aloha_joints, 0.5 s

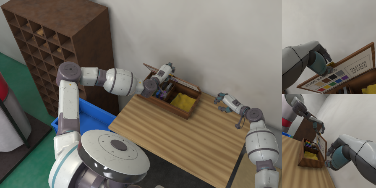R joints 91 47 -69 77 135 -42 -66, 877 -165 219, 25 52 -82, 35 74 58, 18, tips 22 39 153, 30 77 154, 6 77 154. L joints 125 45 -119 104 -1 -55 110, 912 183 265, 70 0 -71, -71 2 -70, 21, tips 21 -37 154, 30 -79 155, 6 -79 154. Torso joints 486. Base. Camera -220 -305 1524, 54 34 -77, 52 -85 -1
[2.175, 0.784, -2.078, 1.811, -0.018, -0.954, 1.921, 0.18, 0.021, -0.037, 0.154, 0.030, -0.079, 0.155, 0.006, -0.079, 0.154, 1.589, 0.824, -1.197, 1.336, 2.364, -0.736, -1.155, 0.15, 0.022, 0.039, 0.153, 0.030, 0.077, 0.154, 0.006, 0.077, 0.154, 0.486, 0.000, 0.000, 0.000]

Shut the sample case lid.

[2.107, 0.825, -2.084, 1.905, -0.163, -1.057, 1.984, 0.18, 0.021, -0.037, 0.153, 0.030, -0.078, 0.154, 0.006, -0.079, 0.155, 1.586, 0.823, -1.197, 1.334, 2.365, -0.736, -1.157, 0.15, 0.022, 0.039, 0.153, 0.030, 0.078, 0.155, 0.006, 0.077, 0.154, 0.487, 0.000, 0.000, 0.000]
